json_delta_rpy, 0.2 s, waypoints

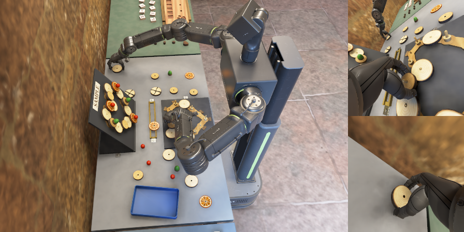R 670 -423 12, 0 0 -100, 99 -17 0, 61, tips 13 3 105, 20 77 106, 5 76 105, -8 34 55, -18 33 50. L 368 27 38, 0 0 -100, -51 86 0, 43, tips 13 -10 104, 21 -65 105, 5 -67 106, -9 -36 47, -18 -35 43. Base. Camera 435 893 1259, -5 -60 -80, -100 8 1

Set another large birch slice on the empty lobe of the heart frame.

{"right": {"position": {"x": -0.5, "y": 0.1, "z": -0.6}, "grip": 0.65, "thumb": {"thumb_x": 0.0, "thumb_y": 5.0, "thumb_z": 0.0}, "index": {"index_x": 0.0, "index_y": -4.0, "index_z": 0.0}, "middle": {"middle_x": 0.0, "middle_y": -5.0, "middle_z": 0.0}, "ring": {"ring_x": 0.0, "ring_y": 0.0, "ring_z": -0.5}, "little": {"little_x": 0.4, "little_y": 0.0, "little_z": -0.6}}, "left": {"position": {"x": 0.0, "y": 0.5, "z": 7.6}, "grip": 0.63, "thumb": {"thumb_x": 0.0, "thumb_y": 5.0, "thumb_z": 0.0}, "index": {"index_x": 0.0, "index_y": -7.0, "index_z": 0.0}, "middle": {"middle_x": 0.0, "middle_y": -6.0, "middle_z": 0.0}, "ring": {"ring_x": 0.0, "ring_y": 1.0, "ring_z": 1.0}, "little": {"little_x": 0.0, "little_y": 1.0, "little_z": 1.0}}, "base": {"forward": -0.1, "left": 0.0, "turn_left": 0.0}}
